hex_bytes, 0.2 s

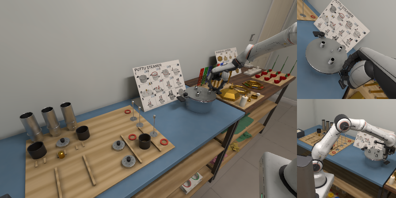R 482 438 924, 0 100 0, -78 0 63, 27, tips 21 43 177, 33 92 178, 9 90 178, -14 57 94, -30 55 84. Base. Camera 571, 1 50 86, 100 -2 0

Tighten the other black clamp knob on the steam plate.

8008008007F48007F8DB08018208008007F18008007D6800800800800800800800800800800
